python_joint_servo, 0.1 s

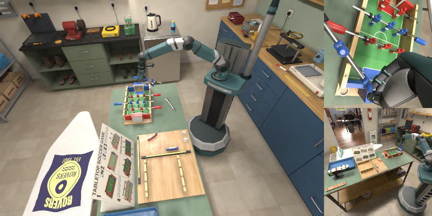R joints 53 50 62 55 -66, 431 -533 154, -48 -27 -83, 85 8 -52, 5, tips 15 36 123, 21 53 125, 5 58 124. Torso joints 680. Base. Camera 1218 362 1053, -50 -45 -74, -63 78 -4
arm.servo_j([0.925, 0.876, 1.090, 0.965, -1.152])
arm.gripper.move(0.005)
arm.move_thumb(0.015, 0.036, 0.123)
arm.move_index(0.021, 0.053, 0.125)
arm.move_middle(0.005, 0.058, 0.124)
torso.move(0.680)
base.move(0.000, 0.000, 0.000)

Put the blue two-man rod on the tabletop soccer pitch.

arm.servo_j([0.892, 0.962, 0.964, 0.963, -1.351])
arm.gripper.move(0.000)
arm.move_thumb(0.015, 0.049, 0.119)
arm.move_index(0.020, 0.044, 0.121)
arm.move_middle(0.005, 0.051, 0.121)
